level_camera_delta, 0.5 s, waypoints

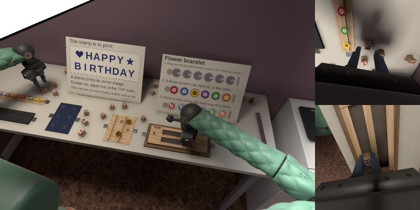R 150 885 507, -1 100 0, 17 0 99, 17. L -603 855 832, 0 100 0, 36 0 93, 36. Camera 1724, 2 78 63, 100 -3 0

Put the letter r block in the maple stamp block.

R501500499500500500519 L500500500
